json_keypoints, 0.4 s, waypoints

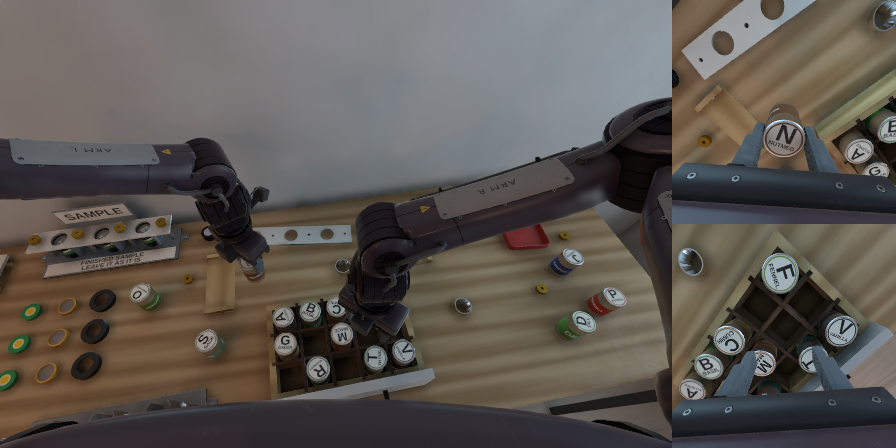R 322 -61 131, 0 0 -100, -57 -82 0, 66. L 460 190 126, 0 0 -100, -57 -82 0, 45. Base. Head 0 55. Camera 129 2 748, 57 0 -82, 0 -100 0
{"right": {"points": [321.8, -60.7, 250.8, 346.4, -25.2, 130.8, 297.4, -96.1, 130.7]}, "left": {"points": [460.0, 190.2, 246.3, 441.3, 163.3, 126.4, 478.1, 216.5, 126.2]}, "base": [0.0, 0.0, 0.000], "head": [-0.002, 0.958]}

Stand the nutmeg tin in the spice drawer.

{"right": {"points": [327.0, -164.4, 253.3, 351.5, -128.9, 133.3, 302.4, -200.0, 133.3]}, "left": {"points": [444.5, 158.2, 299.1, 427.7, 134.8, 179.2, 459.9, 181.3, 179.0]}, "base": [0.0, -0.2, 0.000], "head": [-0.004, 0.956]}
